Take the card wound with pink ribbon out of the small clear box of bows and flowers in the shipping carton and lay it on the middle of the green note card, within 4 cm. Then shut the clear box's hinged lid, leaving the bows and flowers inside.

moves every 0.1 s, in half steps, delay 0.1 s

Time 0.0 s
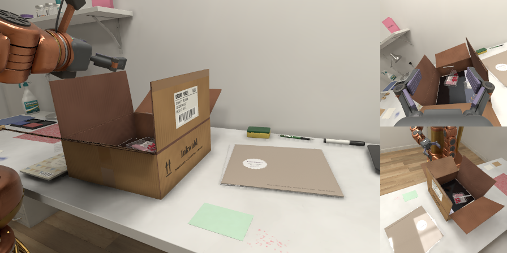C517 R453501393528507596587540471096e385468315

hold
R498502506493498495500
R495508511485492485500
R493514517479488478500
R492516519476488475500
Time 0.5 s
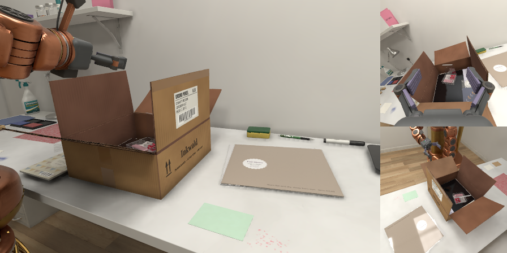C517 R452502395525512596591532472096e386467317

R491516522473486470500
R491518522471482466500
R492520525470478462500
R491520529471474456500
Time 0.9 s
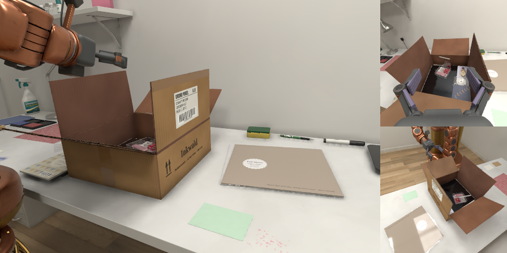C517 R450505399518526595598505480096e388462321

R491520533472472452500
R491518533474470448500
R491518533476468447500
R491518533480468449500
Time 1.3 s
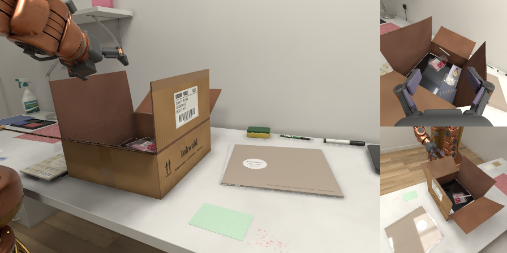C517 R449509406510540591594467503096e392460325

R491518533482468449500
R493516534484466448500
R493514534487464447500
R495514533489464448500
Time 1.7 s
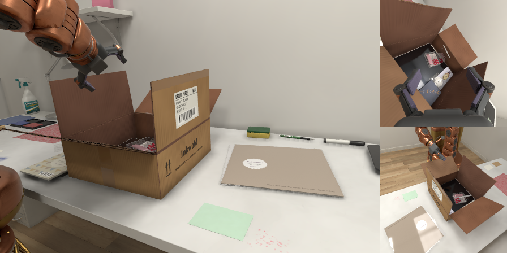C517 R447513413505548588572437531096e396460329

R495514533489464448500
R495512533491464449500e516498519
R493512534491464447500
R493512534493464448500e513498521
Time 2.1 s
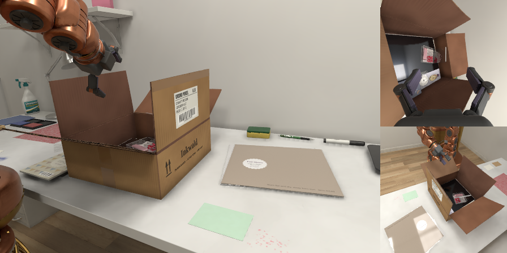C517 R446516420501553585532420550096e400461332

R495512533493464448500e515500521
R496512531493464448500e516502519
R495512533495462448500e515500521
R493512534495462448500e516498524
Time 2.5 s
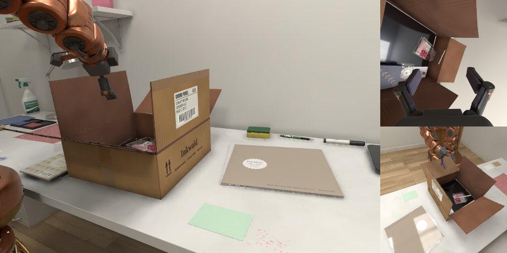C517 R445518427499557582485419557096e403461337

R495514533493462448500
R496512531493462448500
R496512531493462449500e514498525
R496512531493462449500e510492528
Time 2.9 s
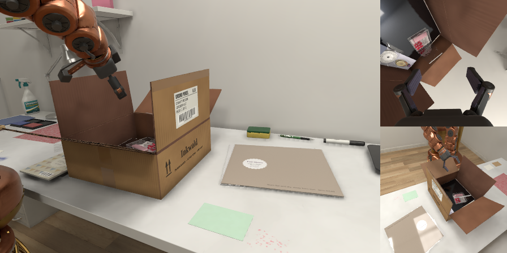C517 R444522435499562579437439548096e408461343

R496512531493462449500
R497512529493462449500
R497512529491462449500
R498514527488462450500
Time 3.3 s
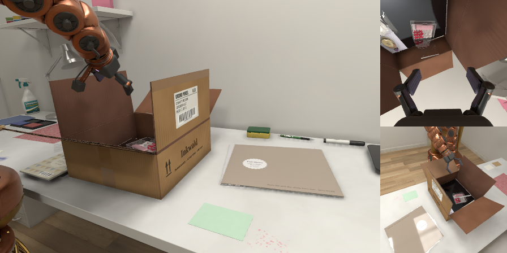C517 R443524440500566575411466531096e409461347

R498514527487460452500
R498516525485460451500
R498516525485462451500
R497514523483462452500
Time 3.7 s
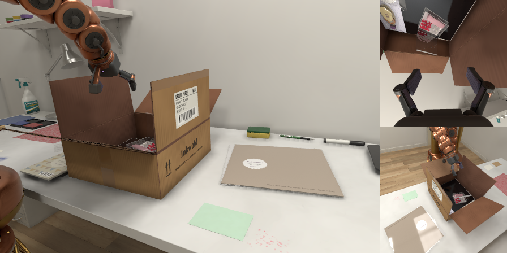C517 R442527446504573569400503503096e411459354

R500514522482462454500
R498516521480460453500
R498516521481462458500
R499512519482466460500
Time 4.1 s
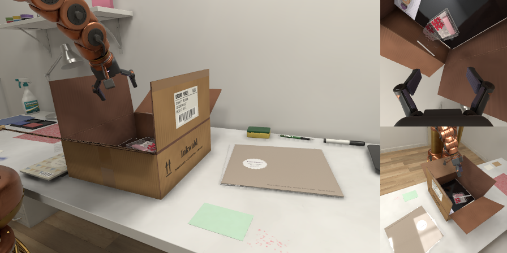C517 R442531451511579561410534472096e411455363

R501510518484470465500
R500508515487472469500
R500510511487474473500
R498508510488478476500
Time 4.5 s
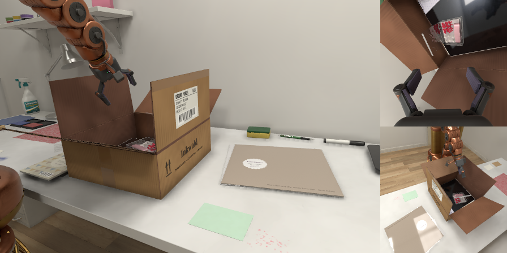C517 R442533454518581555429550450096e409452371

R499506508492484484500
hold
hold
hold
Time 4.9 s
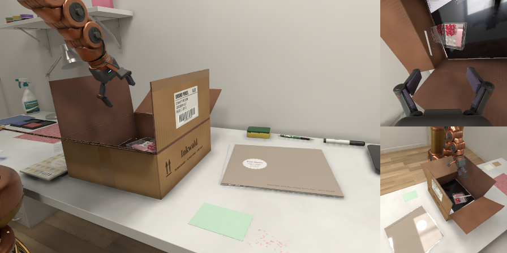C517 R442534455521582553440553441096e408450375

R508520507490500504460
R515542517475500509460
R519552523467500512460
R517550522467502512460
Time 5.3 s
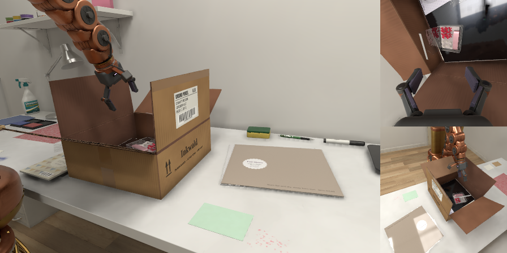C517 R444539458517589543438543435088e412451381

R515552521467502512460
R516552524467502512460
R519554523466502510466
R515560521466500510500
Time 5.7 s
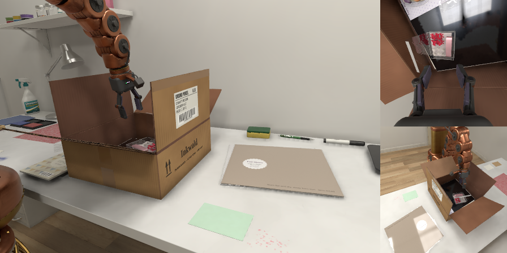C517 R447550462507597521434521428053e421454401

R514570519470500509500
R513578516475502507500
R507572509483500504500
R504556506
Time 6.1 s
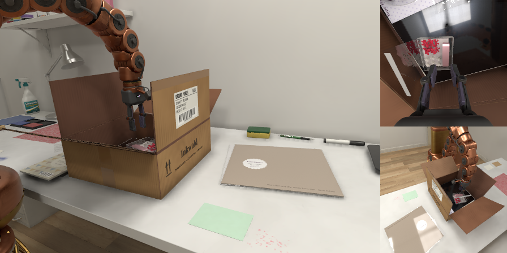C517 R450565465499600502433501426033e428464421

R501528503498500499500
R500510500
hold
hold
R500520500
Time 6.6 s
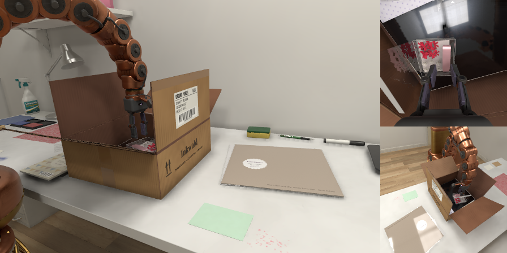C517 R450571466499600500433500425033e429468426

R500540500
R500542500
R500528500501500498500
R502518501
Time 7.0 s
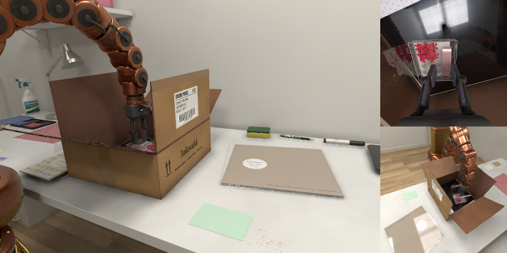C517 R450577466499600499433499425033e431472428

R500514500
R499510497
R497510497
hold
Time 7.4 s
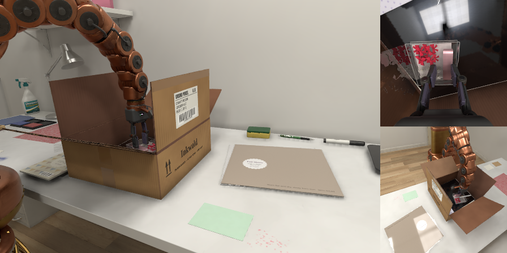C517 R450580466500600500433500425033e431474429

hold
hold
hold
hold
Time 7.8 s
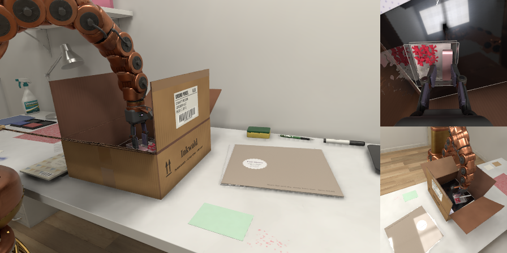C517 R450581466500600500433500425033e432474429

hold
hold
R498500499511500489500
R496498498524500478500
